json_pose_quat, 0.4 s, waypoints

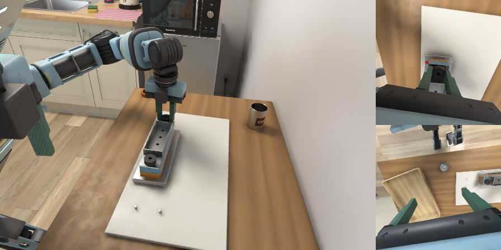R 398 -167 319, 0 0 -100, 0 100 0, 110. L 519 292 90, 0 0 -100, 96 -26 0, 29. Base. Camera 568 -329 529, 3 80 -60, 100 0 5
{"right": {"position": [0.398, -0.167, 0.319], "rotation": [0.000, 0.000, 1.000, 0.000], "gripper": 0.110}, "left": {"position": [0.519, 0.292, 0.090], "rotation": [0.000, -0.795, -0.606, -0.001], "gripper": 0.029}, "base": [0.000, 0.000, 0.000]}

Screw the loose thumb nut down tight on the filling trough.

{"left": {"position": [0.519, 0.292, 0.091], "rotation": [0.000, -0.916, -0.401, -0.001], "gripper": 0.039}}
